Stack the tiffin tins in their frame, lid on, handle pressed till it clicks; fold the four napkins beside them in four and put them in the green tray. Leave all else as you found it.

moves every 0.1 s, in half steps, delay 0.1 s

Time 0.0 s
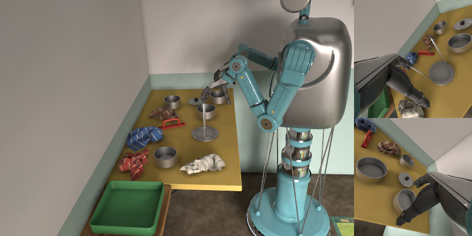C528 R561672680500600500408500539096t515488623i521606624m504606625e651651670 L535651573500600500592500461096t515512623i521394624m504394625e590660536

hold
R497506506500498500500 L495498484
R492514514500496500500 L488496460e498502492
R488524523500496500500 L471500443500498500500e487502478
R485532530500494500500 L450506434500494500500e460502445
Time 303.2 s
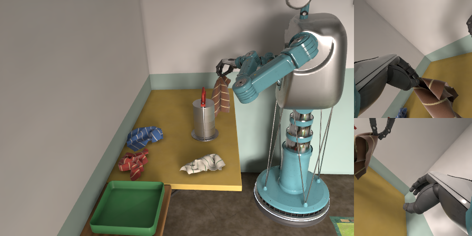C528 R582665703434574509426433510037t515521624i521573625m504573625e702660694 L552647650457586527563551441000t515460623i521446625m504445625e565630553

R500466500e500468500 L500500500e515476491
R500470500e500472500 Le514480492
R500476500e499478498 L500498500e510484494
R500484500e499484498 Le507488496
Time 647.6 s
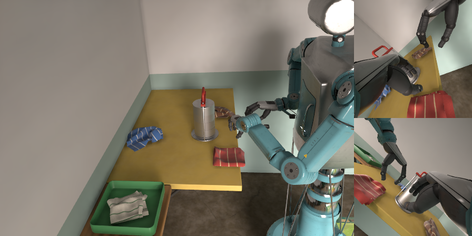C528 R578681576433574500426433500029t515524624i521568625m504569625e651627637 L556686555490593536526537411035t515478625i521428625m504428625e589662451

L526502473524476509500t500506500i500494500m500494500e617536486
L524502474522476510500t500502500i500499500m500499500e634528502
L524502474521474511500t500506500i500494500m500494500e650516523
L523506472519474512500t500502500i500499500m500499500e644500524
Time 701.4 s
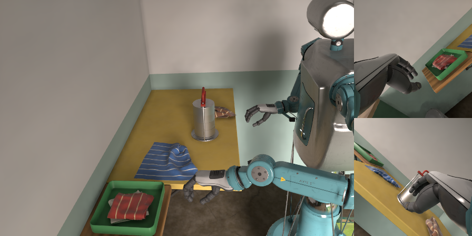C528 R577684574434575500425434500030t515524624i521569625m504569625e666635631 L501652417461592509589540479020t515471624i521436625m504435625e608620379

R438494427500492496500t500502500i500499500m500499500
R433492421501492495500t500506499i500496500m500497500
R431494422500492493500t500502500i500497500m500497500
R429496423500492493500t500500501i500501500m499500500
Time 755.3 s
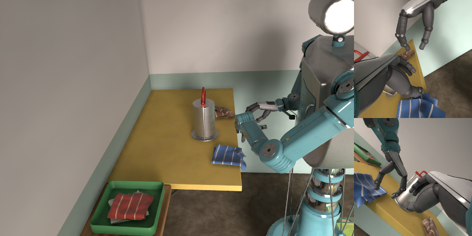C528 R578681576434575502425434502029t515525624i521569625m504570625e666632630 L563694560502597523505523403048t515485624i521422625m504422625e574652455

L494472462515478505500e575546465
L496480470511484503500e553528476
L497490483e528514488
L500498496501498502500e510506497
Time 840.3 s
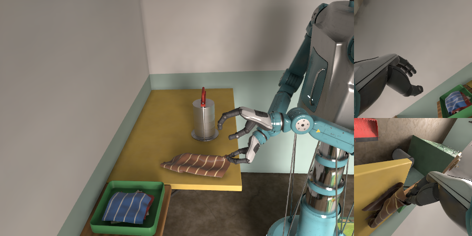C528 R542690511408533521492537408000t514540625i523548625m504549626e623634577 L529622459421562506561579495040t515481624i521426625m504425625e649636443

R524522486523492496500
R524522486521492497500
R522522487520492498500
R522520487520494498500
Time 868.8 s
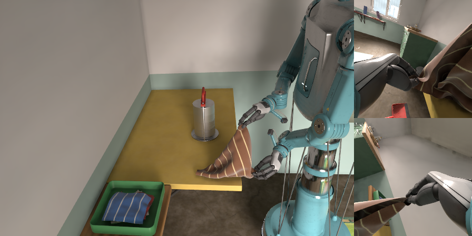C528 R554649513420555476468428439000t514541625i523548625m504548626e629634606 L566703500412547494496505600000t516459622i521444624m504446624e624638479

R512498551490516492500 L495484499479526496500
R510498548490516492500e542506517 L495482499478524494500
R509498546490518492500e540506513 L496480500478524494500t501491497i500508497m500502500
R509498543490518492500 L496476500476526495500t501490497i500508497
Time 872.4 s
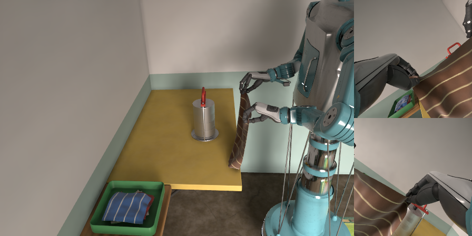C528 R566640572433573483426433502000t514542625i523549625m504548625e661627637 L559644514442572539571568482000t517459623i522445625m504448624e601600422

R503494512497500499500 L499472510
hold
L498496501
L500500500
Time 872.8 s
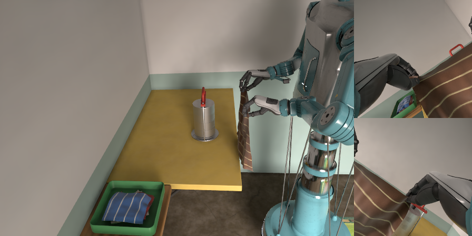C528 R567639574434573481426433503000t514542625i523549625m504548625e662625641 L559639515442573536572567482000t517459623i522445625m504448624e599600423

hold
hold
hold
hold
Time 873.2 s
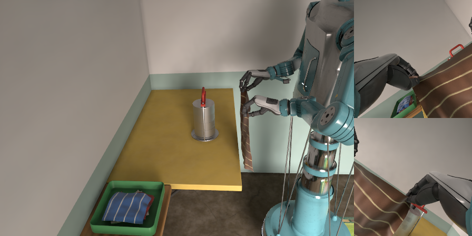C528 R567639574434573482426433503000t514542625i523549625m504548625e662625640 L559639515442572536572567482000t517459623i522445625m504448624e599600423

hold
hold
hold
hold
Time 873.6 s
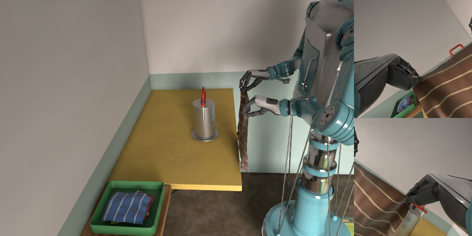C528 R567639574434573482426433503000t514542625i523549625m504548625e662625640 L559639515442572536572567482000t517459623i522445625m504448624e599600423

hold
hold
hold
hold
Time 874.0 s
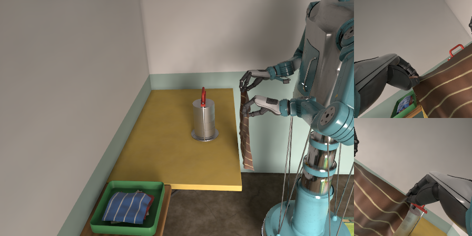C528 R567639574434573482426433503000t514542625i523549625m504548625e662625640 L559639515442572536572567482000t517459623i522445625m504448624e599600423

hold
hold
hold
hold
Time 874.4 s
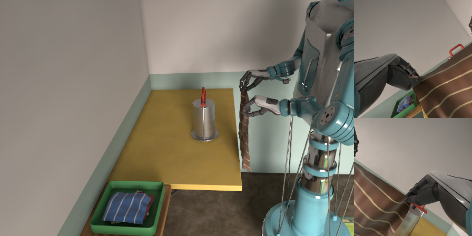C528 R567639574434573482426433503000t514542625i523549625m504548625e662625640 L559639515442572536572567482000t517459623i522445625m504448624e599600423

hold
hold
hold
hold
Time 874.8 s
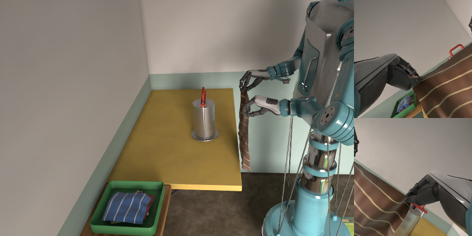C528 R567639574434573482426433503000t514542625i523549625m504548625e662625640 L559639515442572536572567482000t517459623i522445625m504448624e599600423

hold
hold
hold
hold
hold
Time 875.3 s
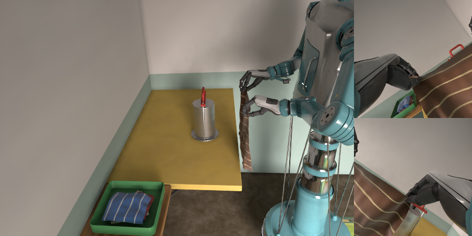C528 R567639574434573482426433503000t514542625i523549625m504548625e662625640 L559639515442572536572567482000t517459623i522445625m504448624e599600423

hold
hold
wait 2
B500503500
B501515500
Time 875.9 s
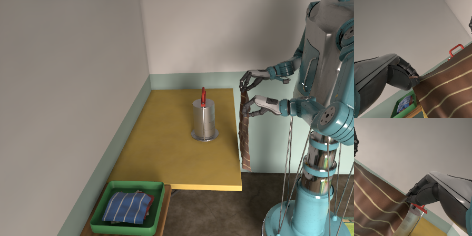C528 R567639574434573482426433503000t514542625i523549625m504548625e662625640 L559639515442572536572567482000t517459623i522445625m504448624e599600423

B501530499
B501543499
L498502492500500500500 B502550500
B502549500
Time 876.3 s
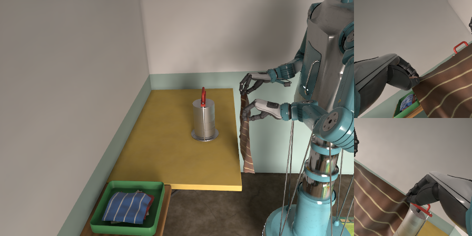C528 R565639563434573481426433503000t514542625i523549625m504548625e660625629 L557639504442573536572567482000t517459623i522445625m504448624e597600412

L499498503 B501541499
B501527499
B501510500
L501500506
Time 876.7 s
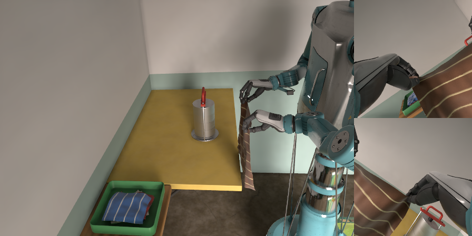C528 R561639544434573482426433503000t514542625i523549625m504548625e656625611 L553639485442572537572567482000t517459623i522445625m504448624e593600394

hold
hold
hold
hold
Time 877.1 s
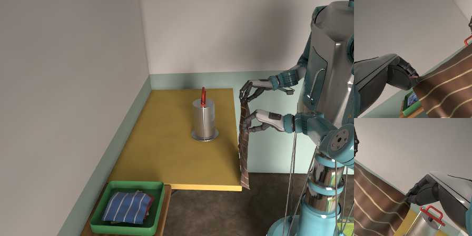C528 R561639545434573482426433503000t514542625i523549625m504548625e656625611 L553639486441573536572567482000t517459623i522445625m504448624e593600394

hold
hold
R500500500
hold
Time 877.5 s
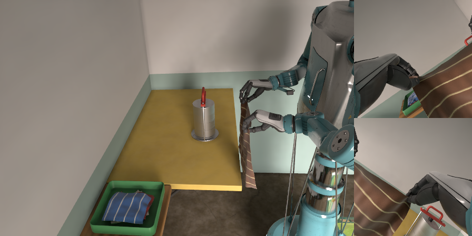C528 R561639545434573482426433503000t514542625i523549625m504548625e656625611 L553639486442573536572567482000t517459623i522445625m504448624e593600394

hold
hold
hold
hold
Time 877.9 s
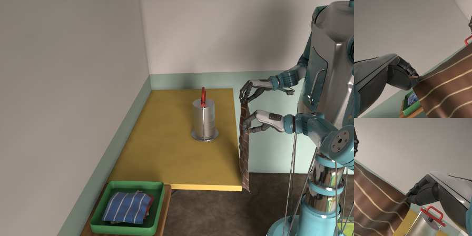C528 R561639545434573482426433503000t514542625i523549625m504548625e656625611 L553639486442573536572567482000t517459623i522445625m504448624e593600394

hold
hold
hold
hold
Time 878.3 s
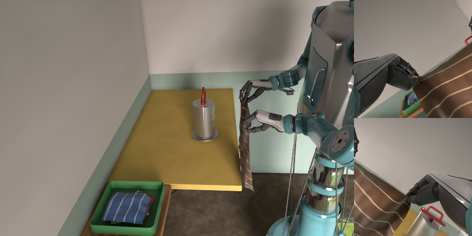C528 R561639545434573482426433503000t514542625i523549625m504548625e656625611 L553639486442573536572567482000t517459623i522445625m504448624e593600394

hold
hold
hold
hold
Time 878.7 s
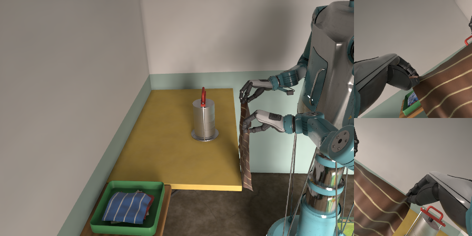C528 R561639545434573482426433503000t514542625i523549625m504548625e656625611 L553639486442573536572567482000t517459623i522445625m504448624e593600394

hold
hold
hold
hold
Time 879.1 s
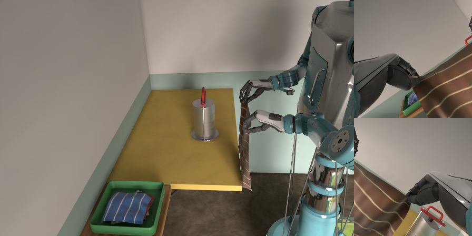C528 R561639545434573482426433503000t514542625i523549625m504548625e656625611 L553639486442573536572567482000t517459623i522445625m504448624e593600394

hold
hold
hold
hold
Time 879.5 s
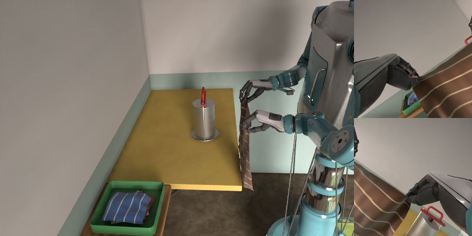C528 R561639545434573482426433503000t514542625i523549625m504548625e656625611 L553639486442573536572567482000t517459623i522445625m504448624e593600394

hold
R506504503497498499500 L505506501
R513508506496496500500 L512514505502502499500
R517512513494494501500 L518522508
R516516516491492501500 L518526510503502498500
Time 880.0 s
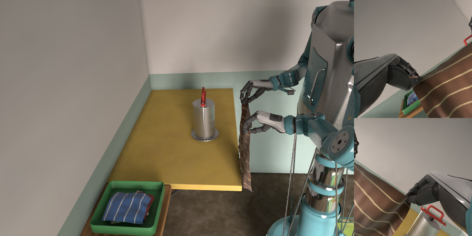C528 R562640545434572480426433503000t514542625i523549625m504548625e658623612 L554641486442573537572567482000t517459623i522445625m504448624e594601394

R505522513493492500500 L507530508
R491524508 L492530507
R474522506 L477526504
R462516506498500501500 L464516505
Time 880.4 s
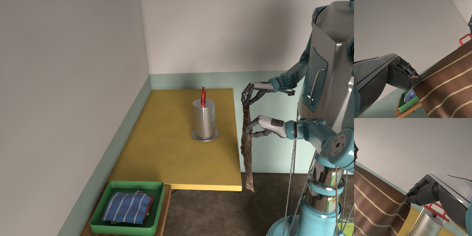C528 R564644547435571473426433502000t514542625i523549625m504548625e661621615 L556647488443572539572567482000t517459623i522445625m504448624e594605396

R457512507 L459512506
R456510505 L456510505
R456512505 L458510504
R457514507e465506495 L458512504
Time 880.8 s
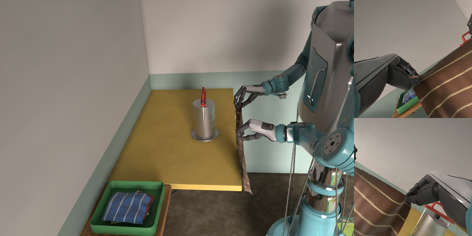C528 R555647549435571473426433502000t514542625i523549625m504548626e655623613 L547650489443572538572567482000t517459623i522445625m504448624e592605398

R457516507 L459514506
R459518506 L461518505
R461520505 L463520504
R461522505 L463522504e482502517
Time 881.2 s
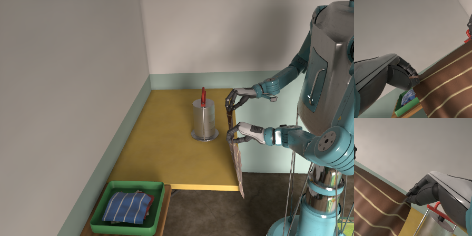C528 R546651550435571473426433502000t514542625i523549625m504548626e649625611 L539653491443573539573566482000t517459623i522445625m504448624e589605401

R464526505 L464524505
R464526505 L466526506
R466528506 L468526505
R468530505 L469530502
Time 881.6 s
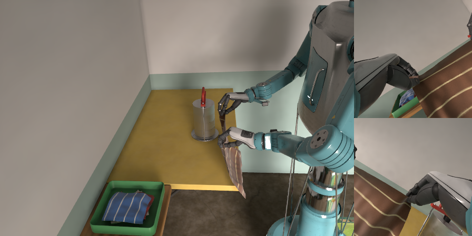C528 R538656551435571473426433503000t514542625i523549625m504548626e644628607 L531658492443573539572567482000t517459623i522445625m504448624e586606405

R470534504 L472532503
R472536503 L474534504
R474536504e486514469 L473534502
R473534505e486514464 L474534504
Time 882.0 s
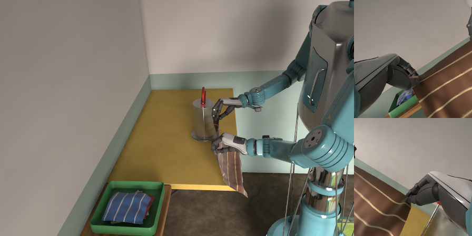C528 R531663552435571473426433502000t514542625i523549625m504548626e641631601 L524665492443572539572567482000t517459623i522445625m504448624e584609409

R471532506e488516456 L474532504
R472534503e482512462 L473532502
R473534502e470502481 L473530502
R472532503 L474528504
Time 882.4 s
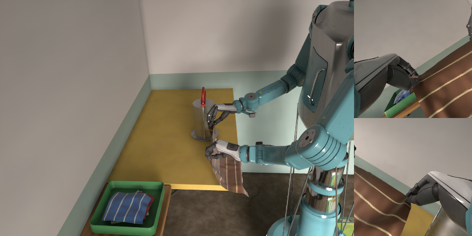C528 R525671553435571473426433503000t514542625i523549625m504548626e638634592 L519672493443572539572567482000t517459623i522445625m504448624e583612415

R473530505 L473528505
R471528506 L473528505
R471526506 L472524503
R473524505 L473522502
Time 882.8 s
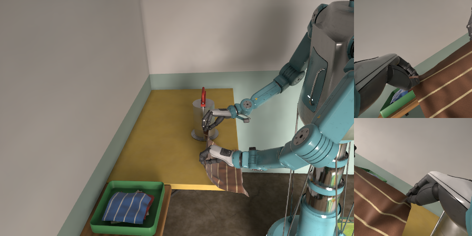C528 R519677554435571473426433502000t514542625i523549625m504548626e628631593 L513679494443572539572567482000t517459623i522445625m504448624e582615421

R474520504 L476518503
R476516503 L479514503
R476516503 L478514502
R476516503 L476514503
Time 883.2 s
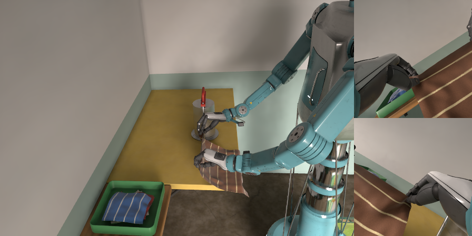C528 R513682554435571473426433502000t514542625i523549625m504548626e619628592 L507683495443573539572567482000t517459623i522445625m504448624e581616427

R477514504 L476512503
R477510500 L479512503
R482508490499498498500e451472492 L483508503
R487506498500500500500e444460503 L487506501
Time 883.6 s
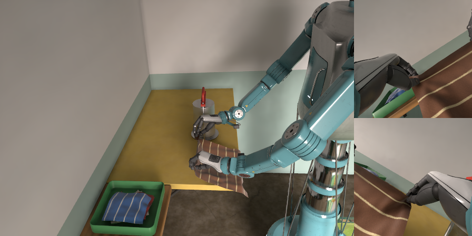C528 R508685555435571473426433503000t514542625i523549625m504548626e611626588 L502686495443572539572567482000t517459623i522445625m504448624e580617432

R491504517e463470508
R495502512502502499500 L498502501
R501502502
hold
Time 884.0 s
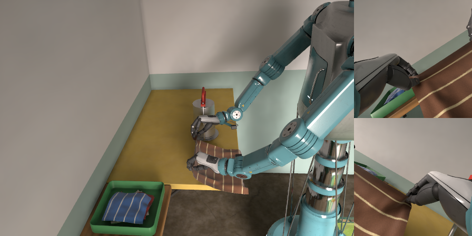C528 R506686556435571473426433503000t514542625i523549625m504548625e603620589 L501686496443573539572567482000t517459623i522445625m504448624e579618435

hold
hold
R500500500 L500500500
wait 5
R496500500 L496500500
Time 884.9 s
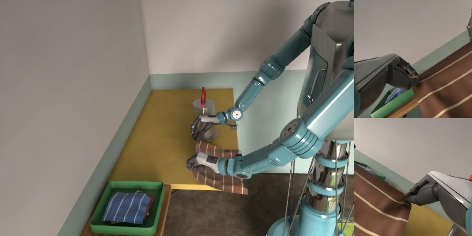C528 R506686555435571473426433503000t514542625i523549625m504548626e603620589 L501686496443573538572567482000t517459623i522445625m504448624e579618435

R493500500503502501500 L493500500
R490500499 L489500502
R489500502504504500500 L488500503
R486500504504504500500 L488500503
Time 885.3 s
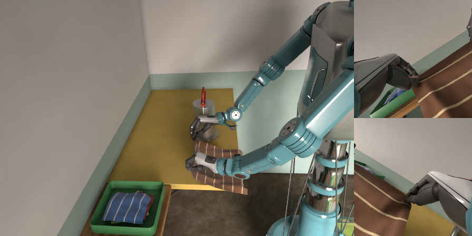C528 R505686556435571475426433502000t514542625i523549625m504548626e602620587 L499686496443573539573566482000t517459623i522445625m504448624e579618436

R487500501504504500500 L487500501
R486500499504504500500 L485500502
R487500501504504500500 L485500502
R488498500 L489500502
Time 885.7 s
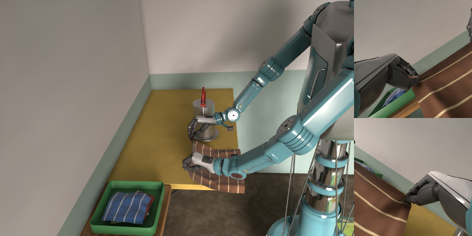C528 R502686556434572479426433502000t514542625i523549625m504548625e601620584 L496686496443572539572567482000t517459623i522445625m504448624e578618439

R492500502503502501500 L494500501
hold
hold
hold
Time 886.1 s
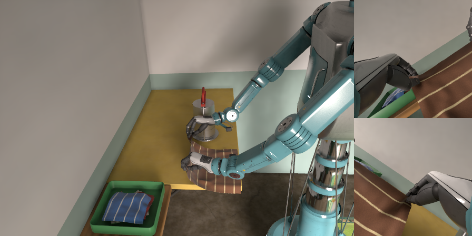C528 R500686556434572481426433502000t514542625i523549625m504548625e600620581 L495686497443573539572567482000t517459623i522445625m504448624e577618441

R500500500
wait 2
R511496498 L511496498
R525492499 L522492498e501494469
R538486498 L533490497501500502500e504494460
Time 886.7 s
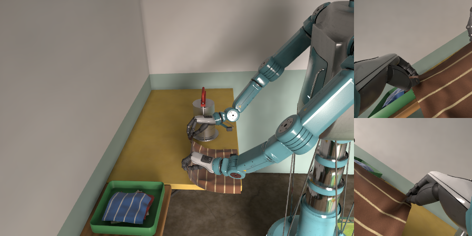C528 R502685556434573481426433502000t514542625i523549625m504548625e600620583 L496686496443573538573566482000t517459623i522445625m504448624e578617440

R545484497 L542488496e509496455
R549486497 L545490494
R549488497500500500500 L544490495
R550492494 L545496494
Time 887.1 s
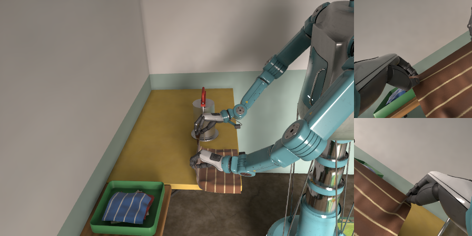C528 R512682555434573481426433502000t514542625i523549625m504548625e609622595 L505684495442572539572567482000t517459623i522445625m504448624e579617430

R550494494 L545496494
R550496494 L544496495
R550496494 L545498494
R550498494 L545498494
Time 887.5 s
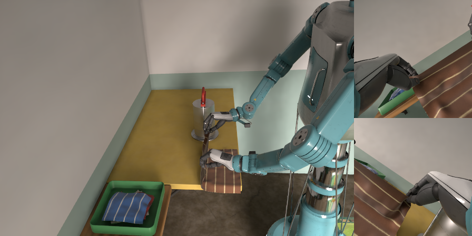C528 R522681554434573482426433502000t514542625i523549625m504548625e617623601 L515683494442572539572567482000t517459623i522445625m504448624e583617423

R550500494 L545500494e511498479
R547504493 L543504493
R544508492e519502512 L541510494
R541516494 L539516495
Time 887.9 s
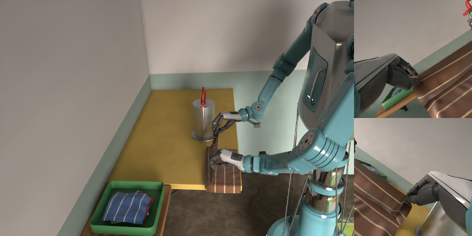C528 R533681552434573481426433502000t514542625i523549625m504548625e624624605 L524683493442572539572567482000t517459623i522445625m504448624e586617419

R539520495 L536520497
R539526495 L535522496
R536528495 L535524496
R534526494 L532524495
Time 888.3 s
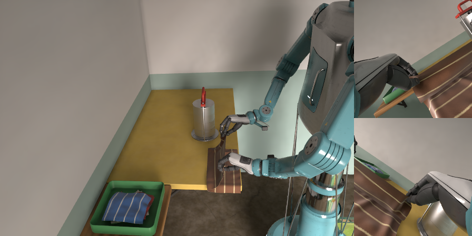C528 R541686552434573482426433502000t514542625i523549625m504548625e628625606 L532687492442572539572567482000t517459623i522445625m504448624e590620418

R529524494 L527524495
R526526496 L524526497
R524528497 L522526498
R522530498 L522526498
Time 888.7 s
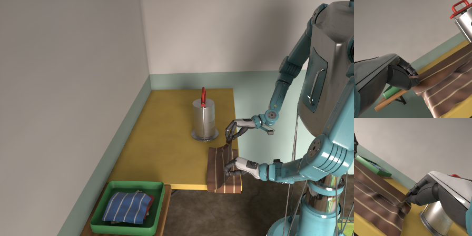C528 R547691550434572481426433502000t514542625i523549625m504548625e631627604 L538693491442572539572567483000t517459623i522445625m504448624e593622419

R521530497 L520526498
R519526496 L517526497
R515524498 L515524498
R513524499 L511520498e502506515
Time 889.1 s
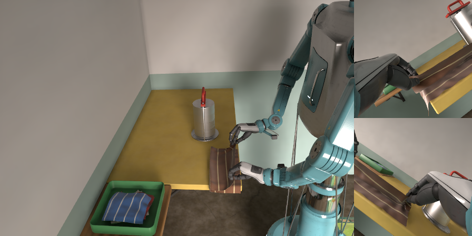C528 R552697550434572481426433502000t514542625i523549625m504548625e632629601 L542698490442572539572567482000t517459623i522445625m504448624e596625422

R511522498 L509518499
R509520499 L507518500
R509520499 L508518498
R506518499 L506516499
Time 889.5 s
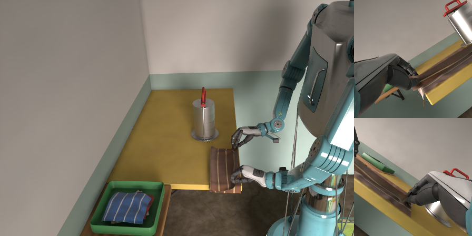C528 R554702550434572481426433502000t514542625i523549625m504548625e633631598 L544702490442572539572567482000t517459623i522445625m504448624e597627425

R504512500 L504512500
R502506499 L502506499
R500502500
hold
